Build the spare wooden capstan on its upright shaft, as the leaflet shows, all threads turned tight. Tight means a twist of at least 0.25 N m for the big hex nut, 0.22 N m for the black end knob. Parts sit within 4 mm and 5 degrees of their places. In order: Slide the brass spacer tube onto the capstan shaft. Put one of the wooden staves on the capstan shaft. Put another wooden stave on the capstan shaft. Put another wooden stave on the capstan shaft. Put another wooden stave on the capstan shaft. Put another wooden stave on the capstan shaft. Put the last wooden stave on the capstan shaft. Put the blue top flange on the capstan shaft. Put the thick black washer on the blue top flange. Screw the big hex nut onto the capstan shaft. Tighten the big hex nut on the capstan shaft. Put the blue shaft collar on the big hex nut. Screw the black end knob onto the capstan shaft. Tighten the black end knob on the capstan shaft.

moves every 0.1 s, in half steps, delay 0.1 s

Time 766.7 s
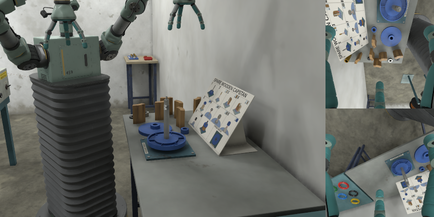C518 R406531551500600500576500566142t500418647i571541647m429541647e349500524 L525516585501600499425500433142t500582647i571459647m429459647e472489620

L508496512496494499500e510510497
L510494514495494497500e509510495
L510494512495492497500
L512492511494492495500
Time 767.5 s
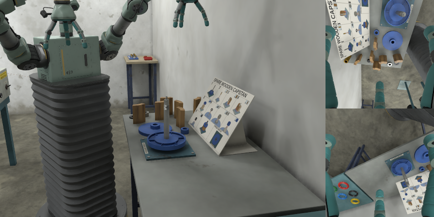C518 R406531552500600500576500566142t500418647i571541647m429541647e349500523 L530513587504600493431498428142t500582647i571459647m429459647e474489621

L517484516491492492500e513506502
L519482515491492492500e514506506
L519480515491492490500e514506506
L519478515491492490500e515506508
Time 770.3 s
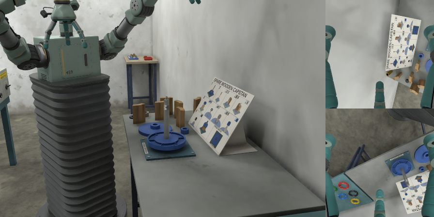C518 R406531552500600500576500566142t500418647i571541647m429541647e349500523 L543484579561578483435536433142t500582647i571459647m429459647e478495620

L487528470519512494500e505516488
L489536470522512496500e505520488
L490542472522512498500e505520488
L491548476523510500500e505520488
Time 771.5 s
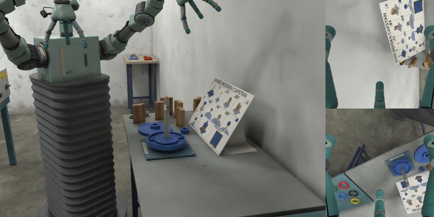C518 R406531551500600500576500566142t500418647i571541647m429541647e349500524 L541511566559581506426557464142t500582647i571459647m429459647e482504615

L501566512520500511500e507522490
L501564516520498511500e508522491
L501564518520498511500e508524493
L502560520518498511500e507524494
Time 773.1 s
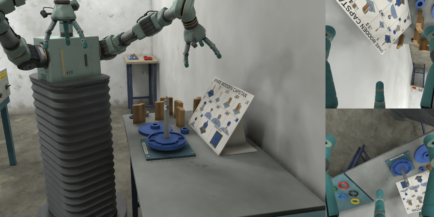C518 R406531551500600500576500566142t500418647i571541647m429541647e349500524 L545547578537583541415548478142t500582647i571459647m429459647e489515614

L498518521506496505500
L497514518e499508490
L496510516503498503500e496506487
L496506514502498501500
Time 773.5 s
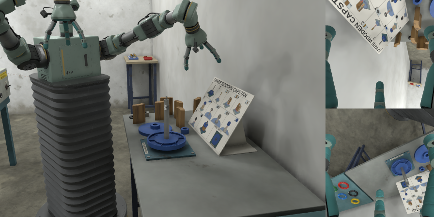C518 R406531552500600500576500566142t500418647i571541647m429541647e349500524 L545550581534583545415547477142t500582647i571459647m429459647e489516614

L495506512502498501500
R499498502 L496504509
hold
hold
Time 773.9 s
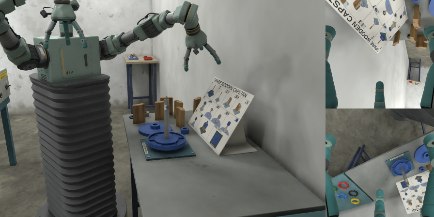C518 R406531552500600500576500566142t500418647i571541647m429541647e349500524 L545551582532582546414547477142t500582647i571459647m429459647e490516614

hold
hold
L504504528499500502500t500496500i496502500m504502500
L512510555495500504500t500488500i489506500m511506500
L525518593492500507500t500488500m510506500
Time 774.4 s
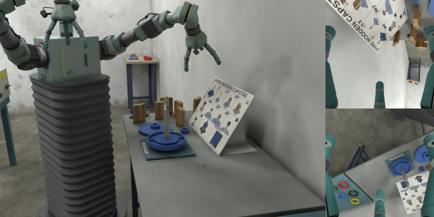C518 R406531551500600500576500566142t500418647i571541647m429541647e349500524 L546552584532583546414546477142t500580647i569460647m431460647e493515620

L534524617488500508500t500490500i491506500m509506500
L540528632486500508500t500493500i491506500m509506500
L541530636486500510500t500495500i490506500m510506500
L541530636486500510500t500495500i490505500m510505500
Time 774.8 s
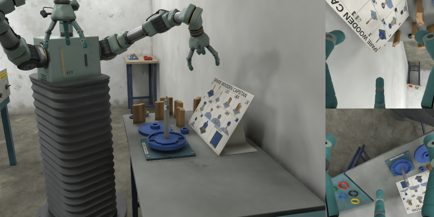C518 R406531552500600500576500566142t500418647i571541647m429541647e349500524 L552557603529587540412541474114t500566647i556468647m444468647e506512647

L541530636486498510500t500494500i490505500m510505500
L541530636486500510500t500493500i490506500m510505500
L541530636486500510500t500492500i490506500m510506500e525552622
L541530636486500510500t500492500i490506500m510506500
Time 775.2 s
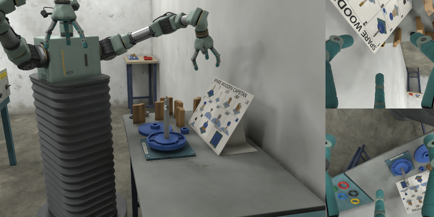C518 R407531552500600500576500566142t500418647i571541647m429541647e349500524 L560563627523592533410533471092t500559647i544474647m456474647e512518672

L541530636486500510500t500491500i490506500m510506500
L541530636488500508500t500491500i490506500m510506500
L541530636488500508500t500492500i495503500m505503500
L541532634488498508500t500489500i496502500m504503500
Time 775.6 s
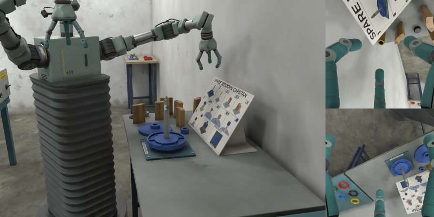C518 R407531552500600500576500566142t500418647i571541647m429541647e349500524 L568569651517595525408525469067t500548647i533481647m467481647e513528692

L541534634486500510500t500488500
L540546630486500510500t500497499i493504498m507504498
L536560623486500510500t500490497i485509495m515509495
L531580608488500508500t500497499i497502499m503501499
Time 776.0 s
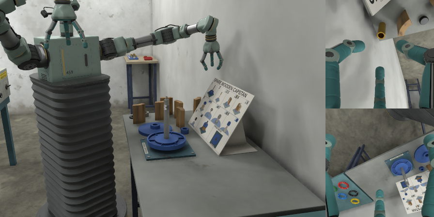C518 R407531552500600500576500566142t500418647i571541647m429541647e349500524 L575577674511598516407516467053t500539647i529483646m471484646e511536703

L527596592488500508500t500490498i494504498m506503498
L520614569488500508500t500501502i508495503m492495503
L513624551486500508500t500502501i507496502m493496502
L506630529488500508500
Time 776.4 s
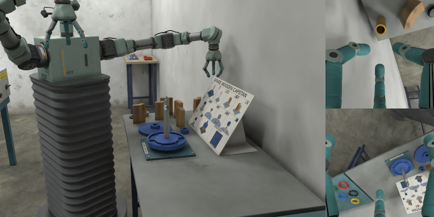C518 R407531552500600500576500566142t500418647i571541647m429541647e348500523 L580595689505600508406507465044t500532646i525486645m475486645e511544706

L503626516487500506500
L499606504489500505500
L497578503
L496542501496500501500
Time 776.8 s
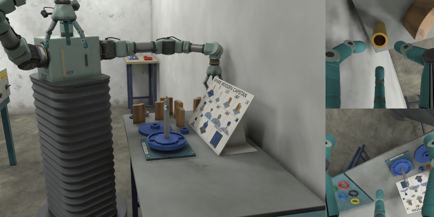C518 R407531552500600500576500566142t500418647i571541647m429541647e348500523 L581617692500600501406500465053t500535646i530483646m470483647e512551704

L496516499
hold
hold
hold
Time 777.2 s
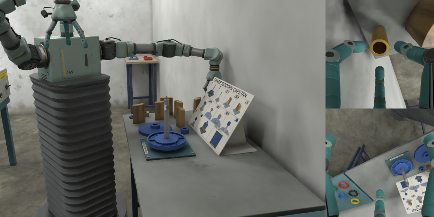C518 R407531552500600500576500566142t500418647i571541647m429541647e348500523 L581621692500600500406500465053t500535646i530483646m470483647e512552703

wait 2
L494494500
L492492500
L492492500
hold
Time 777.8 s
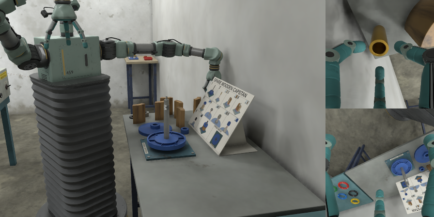C518 R407531552500600500576500566142t500418647i571541647m429541647e348500523 L581620692500600500406500465053t500535646i530483646m470483647e512552704

hold
hold
L498506499
L499518498
L499526498498502501500
